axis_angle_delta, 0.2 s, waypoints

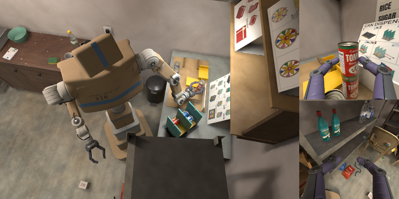R 333 -250 990, 85 11 -52, 17 -98 6, 40, tips 0 -29 146, 0 28 147. L 107 715 960, -19 98 0, 98 19 0, 49, tips 0 33 146, 0 -33 146. Base. Camera 644 7 2306, -40 17 -90, 42 91 -1

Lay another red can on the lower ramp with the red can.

right position: 0.0 0.0 0.0; gripper: 4.0; thumb: 0.0 0.1 0.0; index: 0.0 0.1 -0.1
left position: 0.0 0.0 0.0; rotation: 0.97 -0.10 0.24 0.1; gripper: 2.9; thumb: 0.0 -3.3 -1.2; index: 0.0 4.6 -2.0
